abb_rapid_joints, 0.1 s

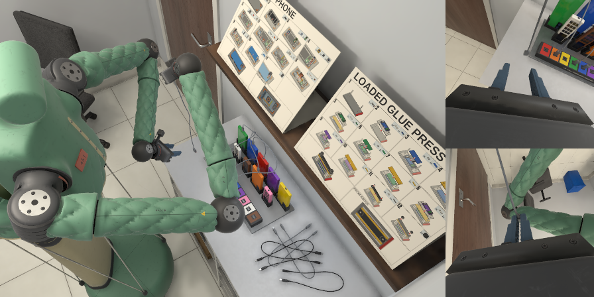R joints 72 3 -69 113 96 -73 158, 431 341 564, -43 56 -71, -79 -61 0, 6. L joints 42 54 -103 141 -3 -113 127, 402 258 160, 56 43 -71, 61 -79 0, 42. Torso joints 916. Base. Camera 578 -699 1625, 3 54 -84, 100 -9 -3
T_ROB_R: MoveAbsJ [72.3,2.5,-69.2,112.9,96.2,-72.6,158.4], vmax, fine, tool0;
T_ROB_R: g_MoveTo 5.8;
T_ROB_L: MoveAbsJ [42.1,53.5,-102.8,141.0,-3.4,-113.4,126.9], vmax, fine, tool0;
T_ROB_L: g_MoveTo 41.8;
Set_torso [916.0];
Set_base [0.0,0.0,0.0];

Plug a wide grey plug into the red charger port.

T_ROB_R: g_MoveTo 0.0;
